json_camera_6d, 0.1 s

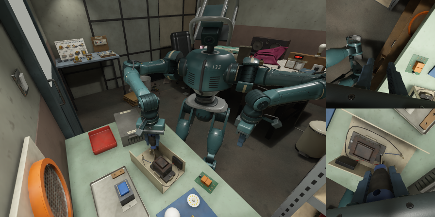R -45 150 664, 4 83 56, -99 -4 14, 32. L 339 142 648, 4 82 57, -68 44 -59, 26. Base. Camera 662, -3 -83 -56
{"right": {"position": [-0.045, 0.150, 0.664], "rotation": [-0.140, 0.555, -0.820, -0.989, -0.042, 0.141], "gripper": 0.032}, "left": {"position": [0.339, 0.142, 0.648], "rotation": [0.737, 0.361, -0.572, -0.675, 0.438, -0.594], "gripper": 0.026}, "base": [0.000, 0.000, 0.000]}

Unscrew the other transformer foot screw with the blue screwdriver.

{"right": {"position": [-0.046, 0.147, 0.663], "rotation": [-0.516, 0.491, -0.703, -0.856, -0.256, 0.450], "gripper": 0.000}, "left": {"position": [0.339, 0.142, 0.648], "rotation": [0.737, 0.361, -0.572, -0.675, 0.437, -0.594], "gripper": 0.026}, "base": [0.000, 0.000, 0.000]}
